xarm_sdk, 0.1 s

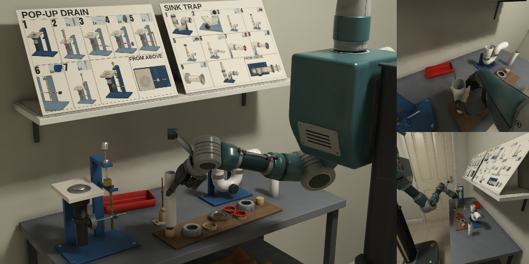R 514 126 151, 47 35 -81, 58 -82 -2, 16, tips 15 25 124, 15 67 125, 6 44 65, -10 42 58, -22 41 53. Base. Camera -657 998 757, 74 -61 -29, -64 -77 0
arm.set_servo_cartesian([513.8, 126.0, 150.9, -178.9, -35.5, 34.7])
arm.set_gripper_position(143)
arm.move_thumb(15.2, 24.6, 124.1)
arm.move_index(14.7, 67.2, 125.4)
arm.move_middle(6.5, 44.3, 65.4)
arm.move_ring(-10.1, 42.0, 58.2)
arm.move_little(-21.8, 40.9, 52.9)
base.move(0.0, 0.0, 0.0)

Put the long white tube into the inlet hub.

arm.set_servo_cartesian([521.1, 93.3, 191.4, -179.5, -35.5, 33.0])
arm.set_gripper_position(8)
arm.move_thumb(15.6, 30.1, 123.0)
arm.move_index(16.0, 62.2, 124.5)
arm.move_middle(6.5, 44.3, 67.4)
arm.move_ring(-10.2, 42.1, 59.1)
arm.move_little(-21.6, 40.9, 53.7)
